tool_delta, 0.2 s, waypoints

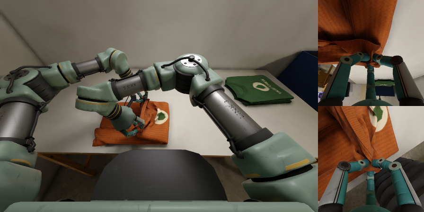R -94 429 251, 37 92 14, 52 -7 -85, 6, tips 0 -13 144, 9 4 143, -9 4 142. L -91 429 438, 37 93 -3, -46 21 86, 4, tips 0 10 143, 10 -5 143, -7 -5 143. Base. Head 0 48. Camera 1319, 0 75 67, 100 0 0

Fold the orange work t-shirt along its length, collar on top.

R499500500500500500498t500517490i480490485m520489486 L500500500500500500502t500485491i479512485m520513485 B500501500 E500500
